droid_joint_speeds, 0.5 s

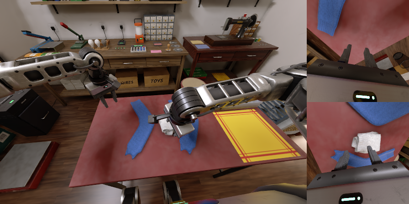R joints 81 40 -96 136 -117 90 -10, 325 -118 75, 24 -3 -97, 93 28 22, 55. L joints 87 36 -91 92 -92 87 -84, 477 149 102, 0 0 -100, -63 78 0, 39. Torso joints 384. Base. Camera 119 -10 458, 68 -9 -73, -13 -99 0

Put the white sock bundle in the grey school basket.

[0.17, -0.01, 0.05, -0.25, 0.41, -0.09, -1.39, 0.33, 0.00, 0.00, 0.00, 0.00, 0.00, 0.00, 0.00, 0.65, 0.000, 0.000, 0.000, 0.000]
